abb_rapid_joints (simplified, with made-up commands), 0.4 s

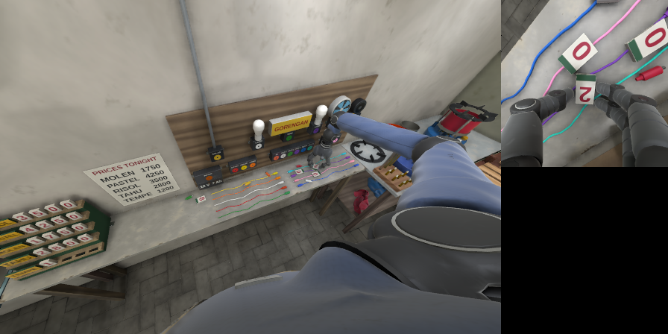R joints 45 65 -59 71 -74 -13 44, 681 -730 22, 0 0 -100, 71 71 0, 37, tips 0 -30 176, 15 29 178, -15 30 178. Torso joints 852. Base. Head -21 49. Camera 128 -37 885, 61 -23 -75, -36 -93 0
MoveAbsJ [45.1,65.4,-58.9,71.4,-74.0,-12.8,44.4], v10, fine, tool0;
g_MoveTo 37.3;
Set_thumb [0.0,-30.3,176.2];
Set_index [15.2,29.0,177.5];
Set_middle [-15.2,30.0,177.7];
Set_torso [851.8];
Set_base [0.0,0.0,0.0];
Set_head [-20.8,48.7];

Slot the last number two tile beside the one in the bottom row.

MoveAbsJ [45.0,65.3,-58.9,71.1,-73.8,-12.7,44.2], v10, fine, tool0;
g_MoveTo 30.2;
Set_thumb [0.0,-30.0,176.2];
Set_index [15.2,22.6,177.6];
Set_middle [-15.2,25.0,177.7];
